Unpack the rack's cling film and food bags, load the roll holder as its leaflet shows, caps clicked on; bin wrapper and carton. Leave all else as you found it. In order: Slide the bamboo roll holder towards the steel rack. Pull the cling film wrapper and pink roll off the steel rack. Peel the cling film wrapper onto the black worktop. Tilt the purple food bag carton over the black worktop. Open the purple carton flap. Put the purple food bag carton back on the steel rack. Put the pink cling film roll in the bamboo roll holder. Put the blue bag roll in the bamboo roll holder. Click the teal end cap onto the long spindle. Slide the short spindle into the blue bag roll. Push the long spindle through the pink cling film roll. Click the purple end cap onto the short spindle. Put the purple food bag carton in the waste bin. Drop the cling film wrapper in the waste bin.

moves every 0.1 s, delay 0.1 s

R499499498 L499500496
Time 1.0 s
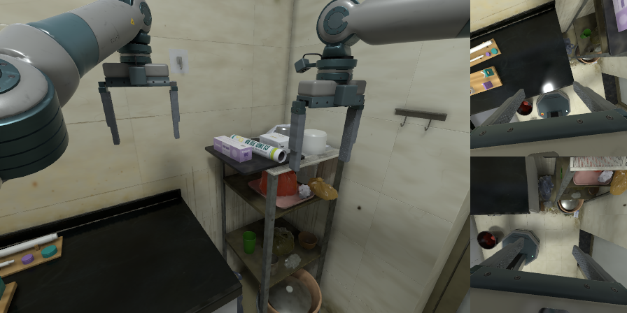C521 R545544359500600500593500536128e607481300 L444536378500600500593500536128e438507302 E478521

R499499499 L499500496
R499500500501500501500
R499501503502500502500
R499503505504500503500
R499505508505500505500
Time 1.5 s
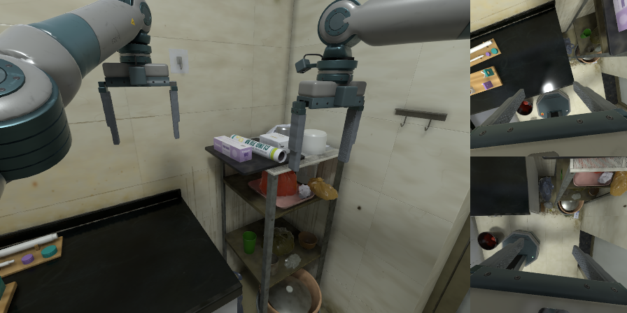C521 R545545359499600501593501536128e608482300 L444536378500600500593500536128e439507303 E478521

R498507511507500507500
R497509514509501509500
R495509517510501510500
R493509520512500512500
R491509522513500514500
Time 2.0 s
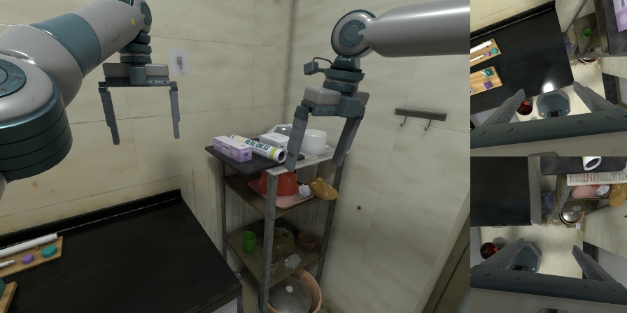C521 R544549366487598513593508536128e614487299 L444536378500600500593500536128e439507303 E478521

R490507524515500516500
R489505526517500517500
R490503528518499517500e529531497
R492501530519500517500e526529495
R494499531520500516500e524527493
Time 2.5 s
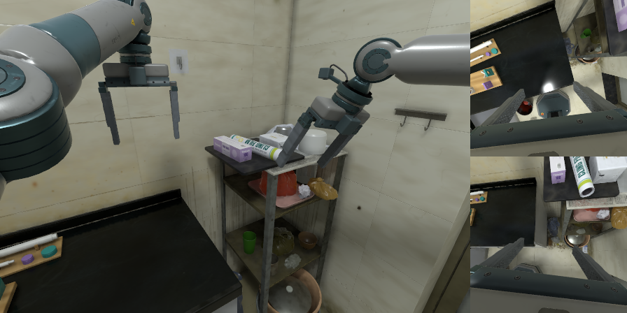C521 R540552377465587534589520540128e626499298 L444536378500600499593500536128e439507303 E478521

R496498531521499515500e522525492 Le499501501
R497497529522498514500e520524491
R497495525523497514500e519523491 Le497500500
R494493519523496514500e519524491
R491491512523494515500e518525492
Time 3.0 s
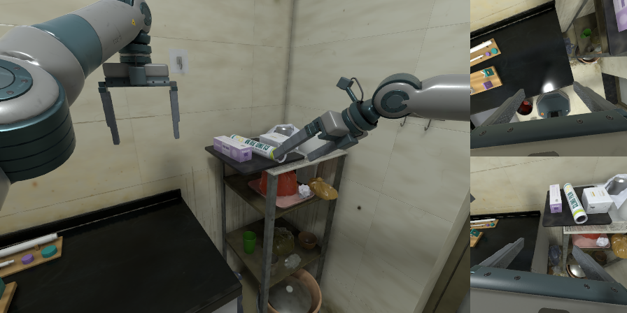C521 R539551390447563557583525549128e636509294 L444536378500600499593500536128e440508303 E478521

R488489504523492515500e517525492
R487489497522490515500e515525492 Le501503501
R488491491521489513500e513522492
R495496488520490510500e510515490 Le503503502
R505502489517492506500e507506487
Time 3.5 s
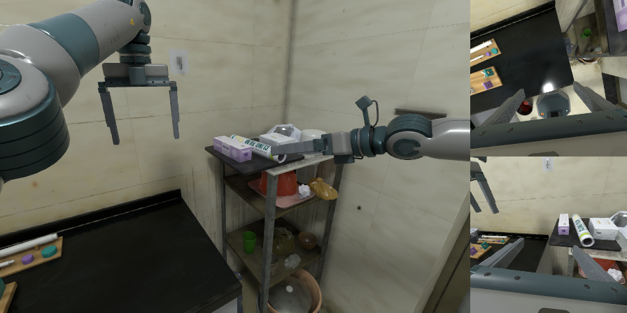C521 R534548392429530564571522567128e643519290 L443536378500600500593500536128e438507303 E478521

R516508491514495501500e505498484
R523512492512497498500e503492482
R528514491511498497500e502489480 Le502502501
R530515489510498497500e501489480
R531515486509498497500 Le498501500
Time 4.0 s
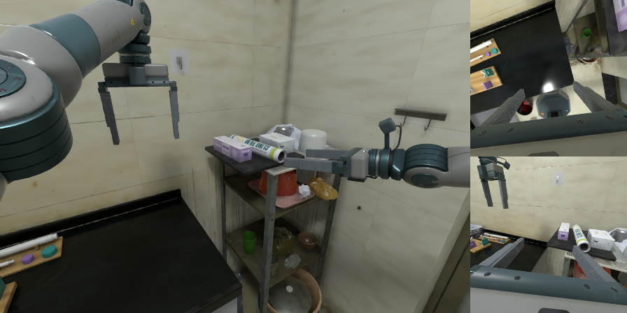C521 R542552388425517564565508575128e645519283 L443536378500600499593500536128e439508303 E478521

R530515483508498497500
R529514481507498497500
R528513479507498497500e503496479
R527513478506498498500e503498479
R526512476505497498500e503499480 Le500501501
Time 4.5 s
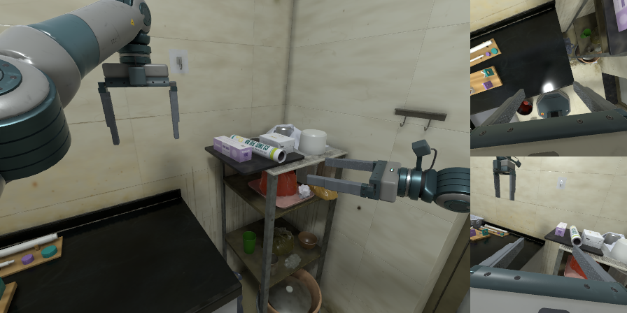C521 R555559381423512563563497578128e646515273 L443536378500600499593500536128e438507303 E478521

R524512476505497499500e502498482
R521511476504497499500e502498483 Le494499500
R518510476504498500500e502499485
R517508478503498500500e502500486
R515507479502498500500e501500488
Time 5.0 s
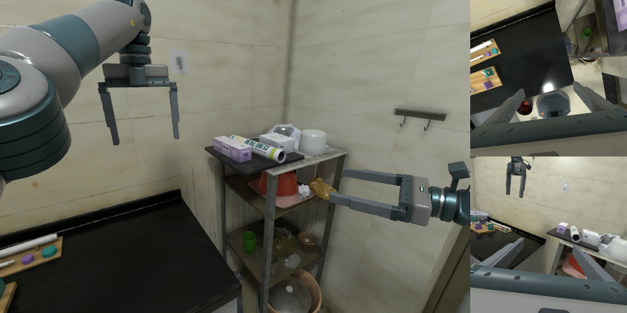C521 R565564371421509561560491579128e647514264 L443536378500600499593500536128e438508303 E478521

R513506481502498500500e501501489
R510505484e501501492 Le502502501
R508504486501498500500e501501494
R506503489
R503501492501499500500
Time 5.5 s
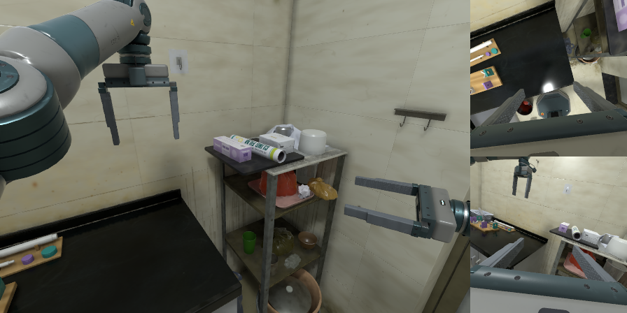C521 R570567365420507559558489581128e648514258 L443536378500600499593500536128e438508303 E478521

hold
hold
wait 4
R499498497
hold
hold
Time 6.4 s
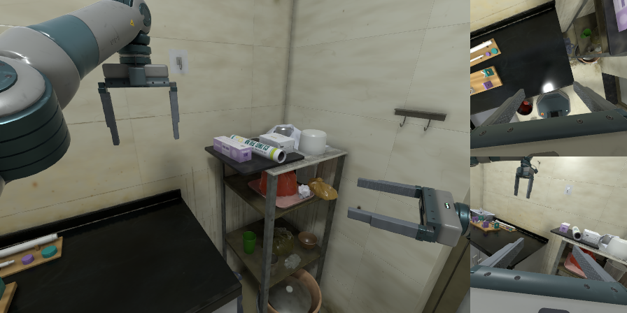C521 R571567363419507559558489581128e648514257 L443536378500600499593500536128e438508303 E478521

hold
hold
R499496499 L499497497e502499500
R499489499e500491502 L499490497e502492500
R499479498e500482502 L500481497e504483501
R500471498e499474501 L500473497e508477501
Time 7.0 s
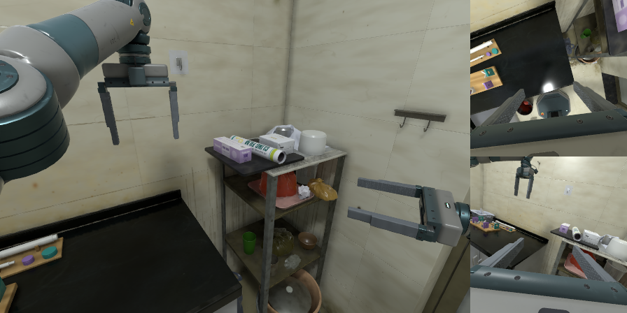C521 R571567363419507559558489581128e648515257 L443536378500600500593500536128e438508303 E478521

R500467498e499470501 L499468497e511475501
R500467499e499470502 L499468497e509474501
R499471499e500473503 L500472497e502473501
R499479499e501480504 L500479497e492476500
Le492486500
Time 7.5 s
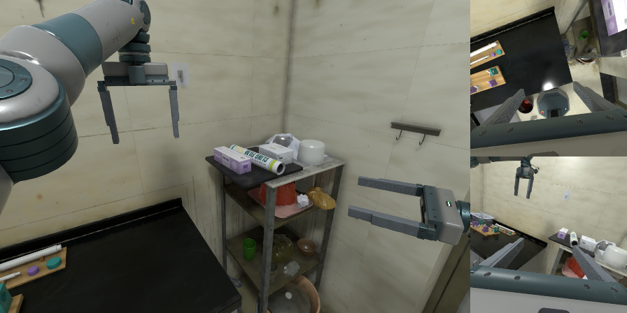C521 R571566363419507559558489581128e647514256 L443536378500600500593500536128e440509303 E478521

hold
hold
hold
R500497498
hold
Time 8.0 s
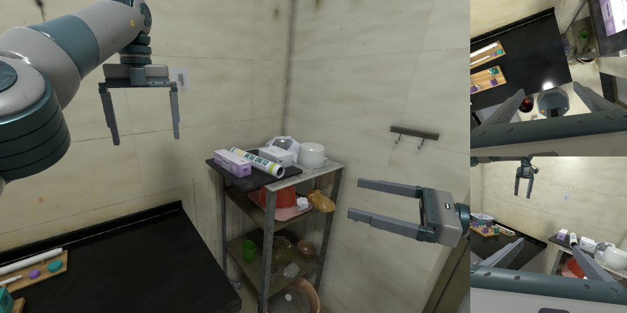C521 R571567363419507559558489581128e648514257 L443536378500600499593500536128e438508303 E478521

hold
B504500504
B515499514
B528498525
B539497535
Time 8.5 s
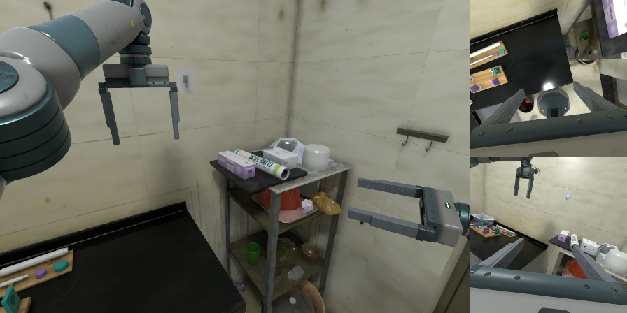C521 R571566364419506559558488581128e648514256 L443535379500600500593500536128e438508304 E478521

B547497542
B552497547
B552497547
B548497544
B541498538
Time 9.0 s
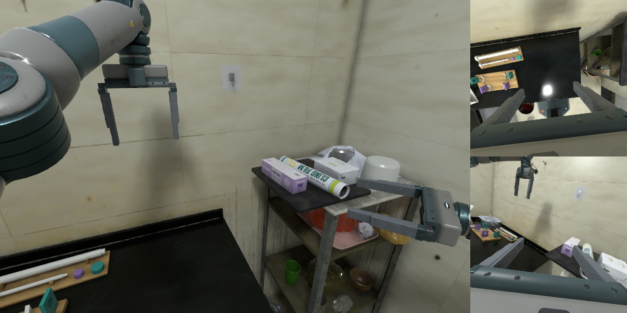C521 R571567363419507559558489581128e649514251 L443537378500600499593500536128e440508300 E478521

B531498530
B519499518
R501498496
hold
hold
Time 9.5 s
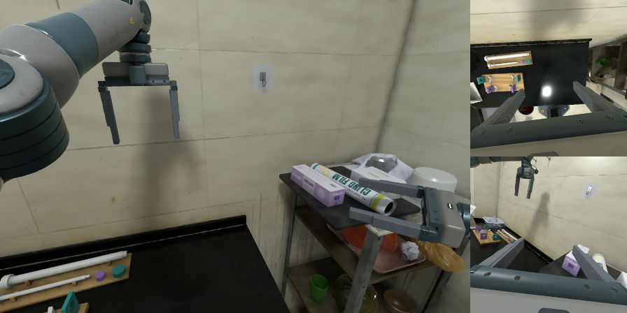C521 R571567362419507559558489581128e648513255 L444536378500600499593500536128e438507301 E478521

hold
hold
hold
hold
hold
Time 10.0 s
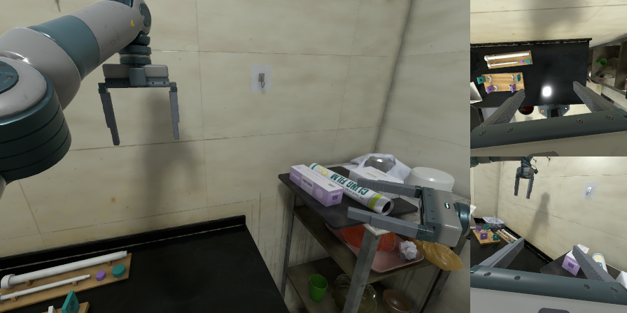C521 R571567363419507559558489581128e648514256 L443537378500600499593500536128e438508302 E478521

hold
hold
hold
hold
E488509
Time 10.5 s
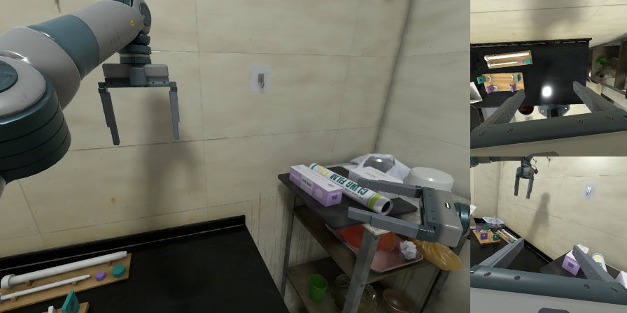C521 R571567363419507559558489581128e648514257 L443536378500600500593500536128e438508303 E478521

E464527
E439546
E427554
E438546
hold
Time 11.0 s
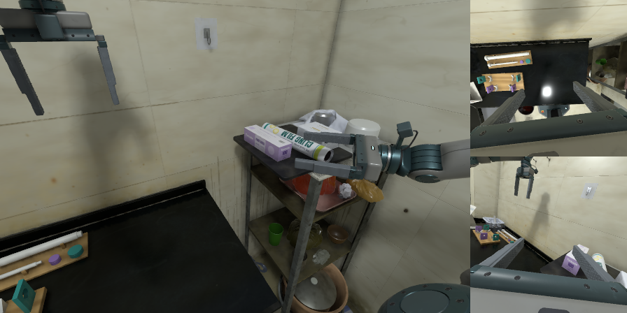C532 R535563378407507537536489592128e636510294 L408532362500600500582500558128e421503287 E464531

hold
hold
hold
hold
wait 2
L498505494500497500460
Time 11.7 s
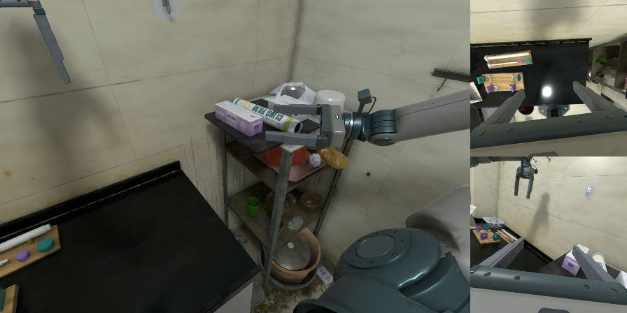C535 R522561382404507529528489595128e629508307 L396531354500600500576500565128e416502281 E459535

L495510491500494500460
L492514487500492500460
L492515486501491499480
L493515487501491499500
L490521485501488499500
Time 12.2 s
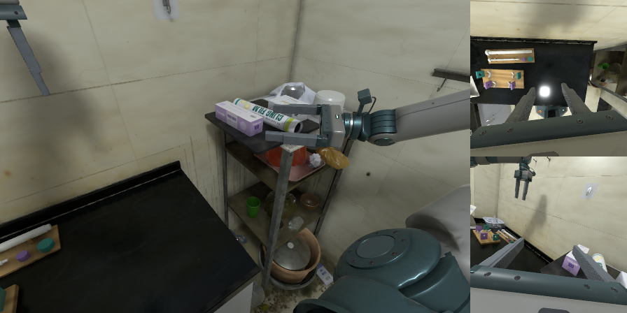C535 R522561382404507529528489595128e630508307 L394536351500600499570501572068e403500273 E459535

L485530479500484500500
L478540472500479499500
L474545468500476499500
L472548465501475499500
L472550465500476499500
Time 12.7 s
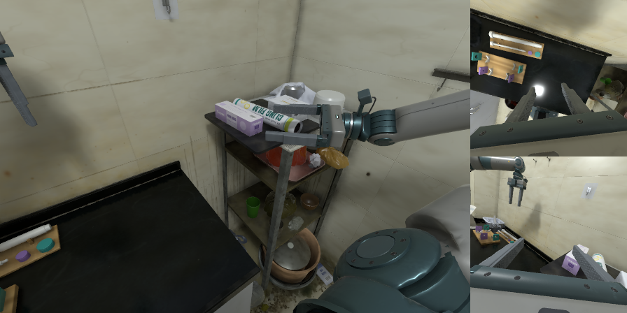C535 R522561382404507529528489595128e630508307 L386551342500600500547500588068e383504261 E459535

L472551464500476499500e459519462
L471552464500476499500e463519463
L470553463500475500500e466520463
L469553462500475500500e469521464
L470554463500475499500e471524465
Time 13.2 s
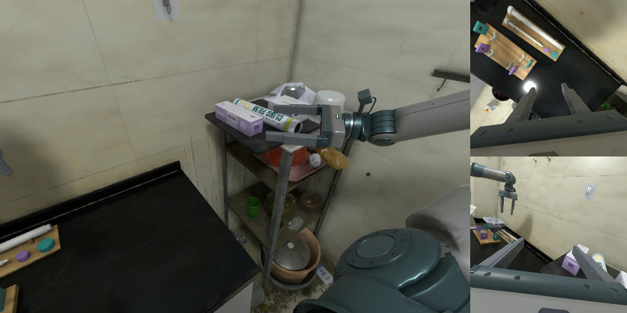C535 R522562382404507529528489595128e630508307 L373573327500600500513500599068e365511244 E459535

L470554464500476499500e474524466
L472554465500476499500
L474554467500476500500
L476552470500475500500
L479551474500475500500
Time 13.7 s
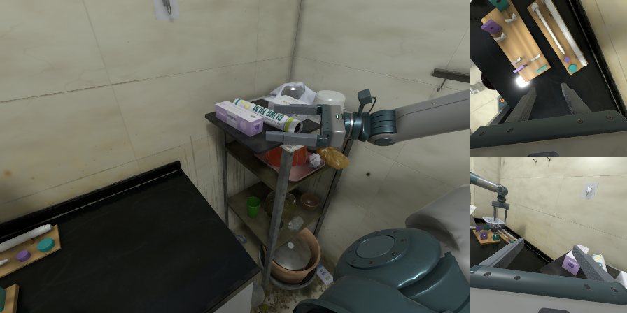C535 R522561382404507529528489595128e630508307 L361597313500600500476500597068e353521229 E459535

L482548479500475500500
L487547483500476500500e492519491
L491536489500480500500
L496522493
hold
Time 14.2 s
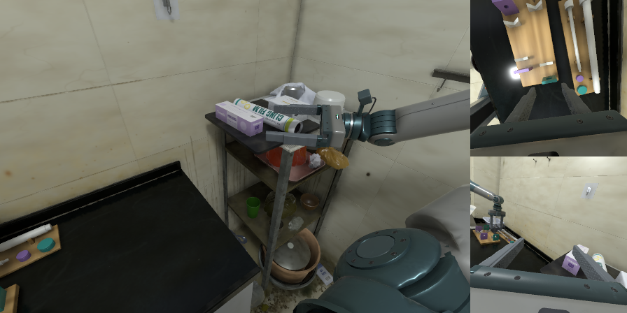C535 R522562382404507529528489595128e630508307 L355616306500600500445500583068e349530223 E459535

hold
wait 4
L500498498
hold
hold
hold
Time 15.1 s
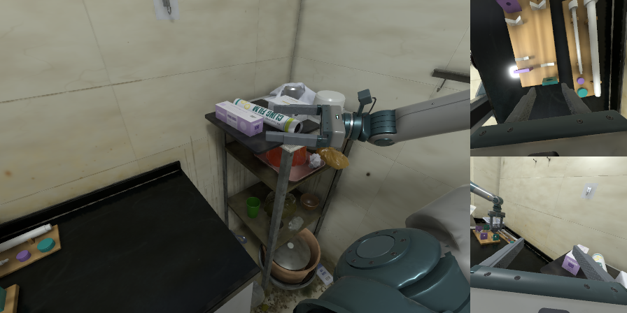C535 R522562382404507529528489595128e630508307 L355617305500600500443500582068e348531222 E459535

L499514500501499500500
L498529501
L498538501
L498536501500499500500
L499533500
L500529499
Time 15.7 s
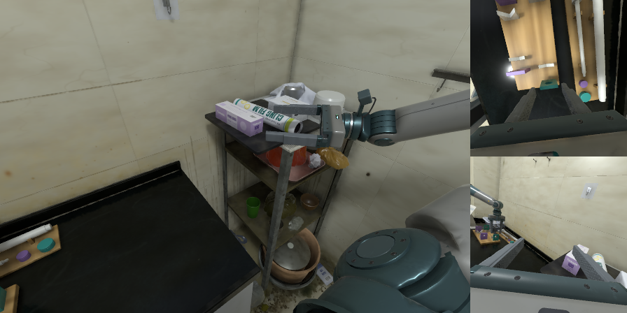C535 R522562382404507529528489595128e630508307 L354628306500600500442500582068e348537224 E459535

L500520498
L500510498
L500503499
hold
hold
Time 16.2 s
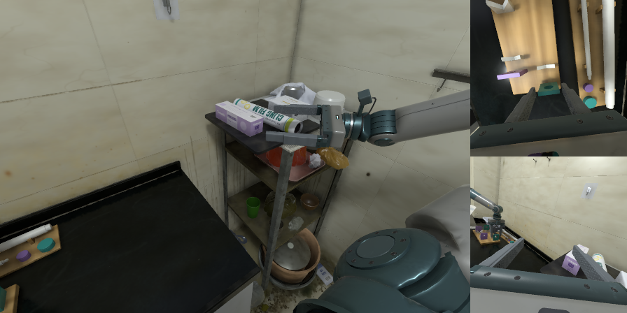C535 R522562382404507529528489595128e630508307 L354636306500600500442500581068e347542225 E459535

L500499499501500501460
L500499499501500500460
L500499498500500500460
L500499498500500500490
L500499498500500500490
L500499498500500500490
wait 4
L507499504
L516499510e506495516
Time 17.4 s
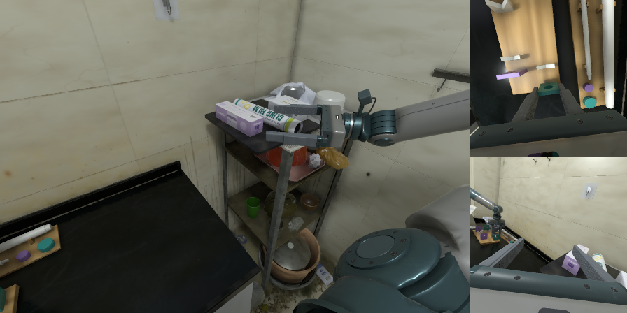C535 R522562382404507529528489595128e630508307 L354636306500600500442500581052e347542225 E459535

L530499519e510495527
L540499527
L547499532
L550499534
L552499534
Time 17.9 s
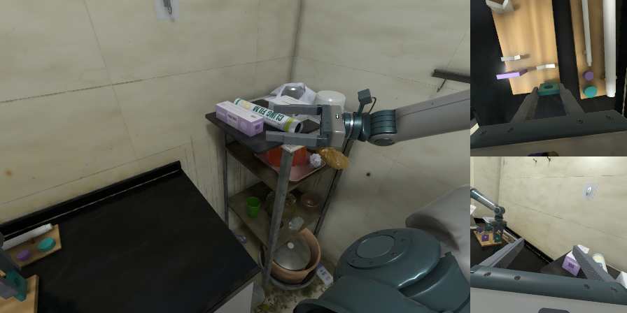C535 R522561382404507529528489595128e630508307 L365636314499600500442500581052e351540235 E459535

L552499534
L551498534
L551498534502500499500
L551498534e527500540
L551498534
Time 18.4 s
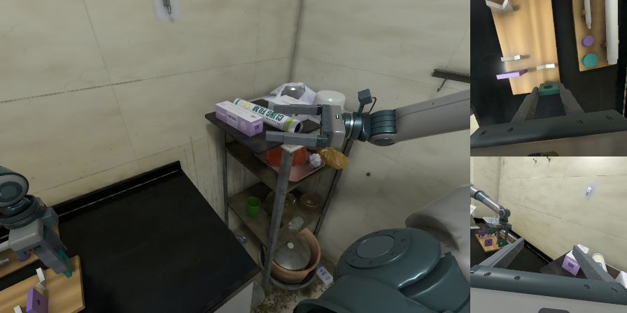C535 R522561382404507529528489595128e630508307 L385636327499600499442500582052e360541251 E459535

L551498534
L550498534
L549498533
L547498531
L540498526
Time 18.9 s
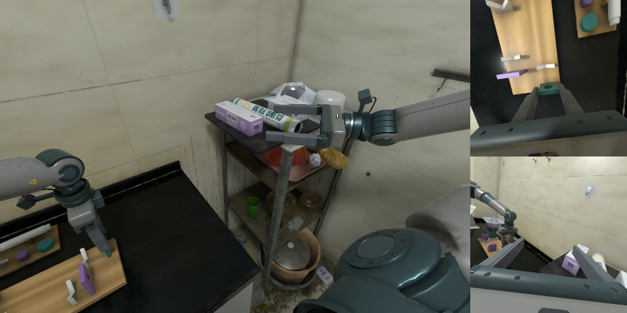C535 R522561382404507529528489595128e630508307 L405636341499600499442500582052e373542268 E459535

L532498520
L519498512
L510498506501501499518
hold
hold
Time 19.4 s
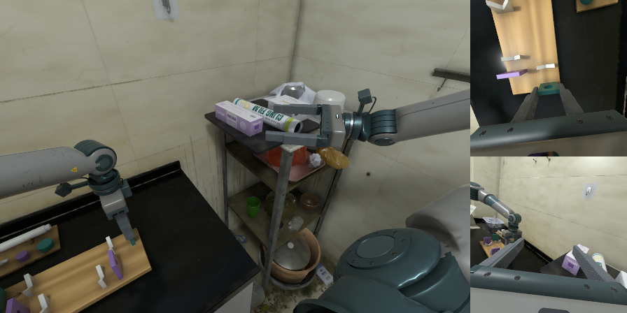C535 R522561382404507529528489595128e630508307 L417636349499600499443500582054e382543276 E459535

L500500498501500500500
hold
hold
hold
hold
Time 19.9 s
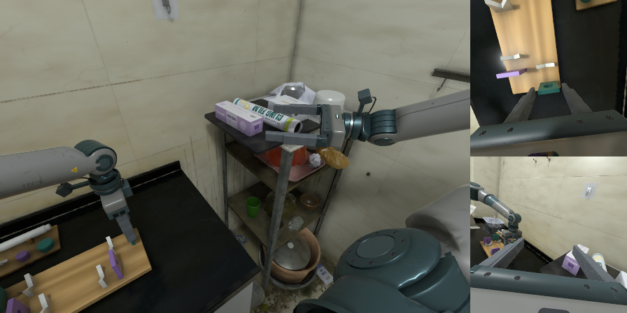C535 R522561382404507529528489595128e630508307 L418636350500600500443500582070e382543276 E459535

Re506511499
Re511519496
Re514525495
Re514527495
Re513527495
Re511527496
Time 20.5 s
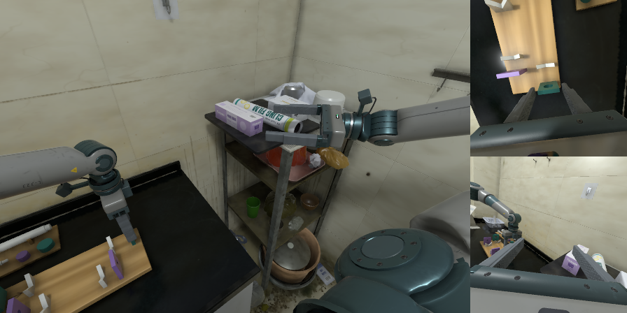C535 R522562382404507529528489595128e634515305 L418636350500600500443500582070e382543276 E459535

Re510525496
Re509525497
Re508525498
R500499498e507524498
Re507524498 L500499499
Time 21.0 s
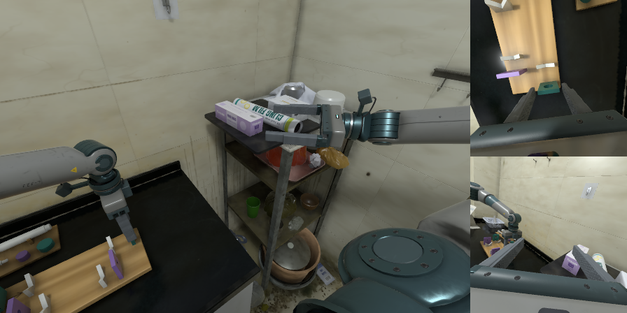C535 R522561382404507529528489595128e638526302 L418636350500600500443500582070e382543276 E459535

Re506522498
Re505521499
Re504521500
Re503521501
Re504520499
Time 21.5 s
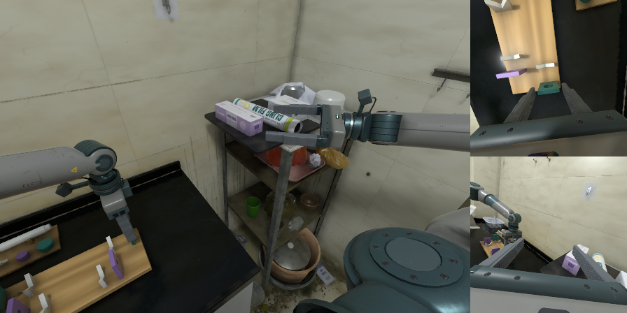C535 R522561382404507529528489595128e641535300 L418636350500600500443500582070e382543276 E459535

Re503520500
Re503520499
R500499499500501500460e501518501 L500496499
R500499506504505496460e501509500 L500483499
R500498515507511493460 L499465498
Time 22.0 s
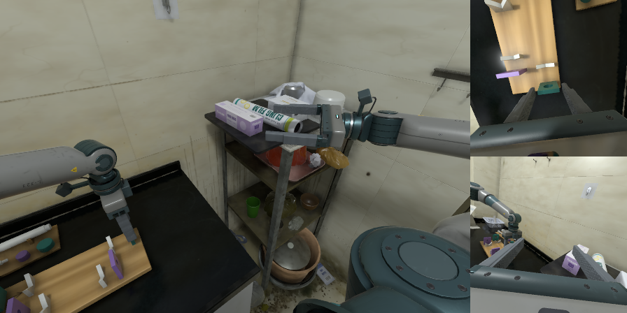C535 R522561382405507529528489595123e643544299 L418636350500600500443500582070e382543276 E459535

R500497522510515490471 L495452495500501500500
R500497525511517489500 L489447490500502500500e494467488
R501496527510519489500 L477452480500504500500
R501495528510520489500 L466460471500505500500
R502493530509520489500 L456469463501506500500
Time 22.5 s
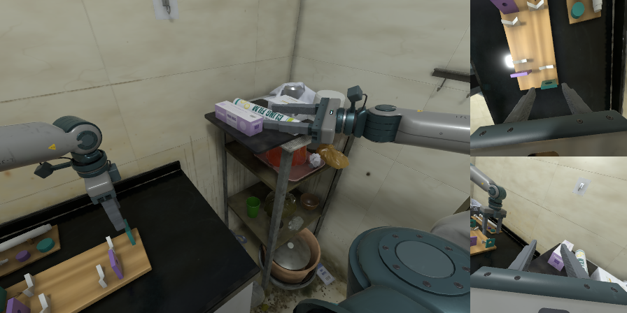C535 R522561391414514549544472586063e642540301 L414618347500600501445499583070e379532271 E459535

R501492531508520490500 L452474459502506500500
R502490533506521490500 L450479457502505500500
R503489535504522491500 L450481456503505500500
R504488537502523492500 L450483455503505500500e468491444
R504488539499523492500 L450483455503505501500
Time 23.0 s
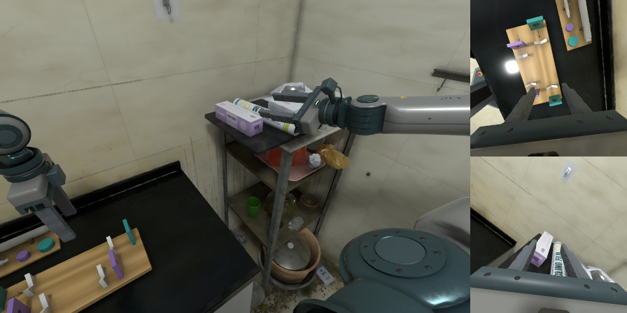C535 R523558406435520573561456566063e636527310 L394608331500600504452496588070e363526250 E459535

R504487539496522493500 L450484455503505501500
R505488539493521494500e467476540 L450485455504504500500
R504489536489519494500e466472535 L450486455504504500500
R504490533485517495500e462464529 L450486455505505500500
R503492528482514496500e459454520 L450486455505505501500
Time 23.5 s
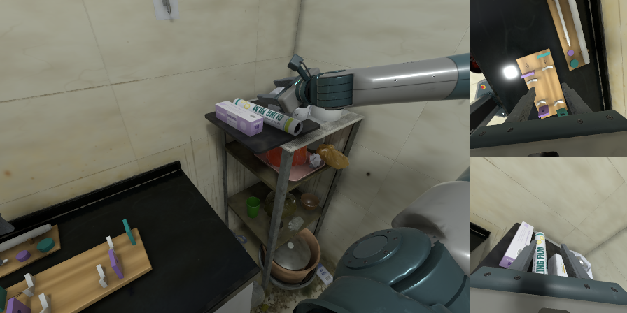C535 R525553423464531588574453547063e624515325 L373601313500599510458491590070e351524224 E459535

R502495523480511496500e455446511 L450485455505505501500
R501497517479508497500 L450485455505505501500
R500499513478506497500 L450486455505506500500
R500501509477504497500 L450485455506506500500
R500502505477502497500 L450485455507506501500e499511444
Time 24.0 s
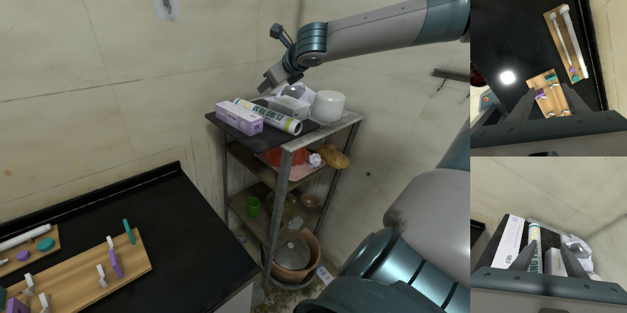C535 R527552434481558579579462547063e606494330 L352595294500598518466483592070e345527197 E459535

R500504502477500497500 L451485456507506501500
R500506499477498497500 L452484457507506501500
R501509496476497496500 L452483457508506501500
R500510494476496496500 L452483457509506501500
R500510493477495496500 L452482456509507501500
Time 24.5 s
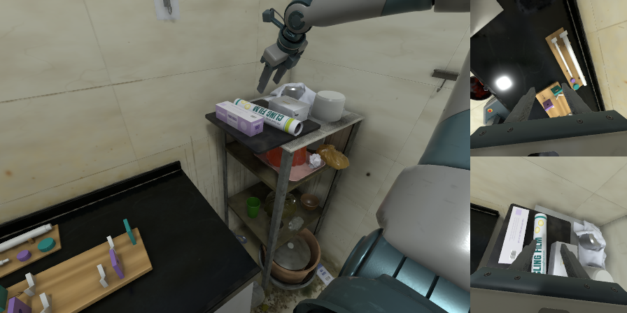C535 R527555436485582555578476558063e595489336 L330589276502596529475473593070e346534174 E459535

R500510492478495496500 L454482457509507501500e508509466
R501507493484496497500 L467486468507505502500
L483491483504503501500
L495496494
hold
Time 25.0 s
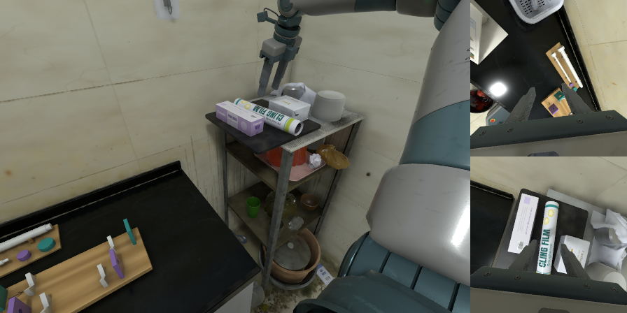C535 R527558433487595529573489567063e587492345 L314583261504592540483461591070e349538160 E459535

hold
hold
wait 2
R502500499 L502499500
hold
hold
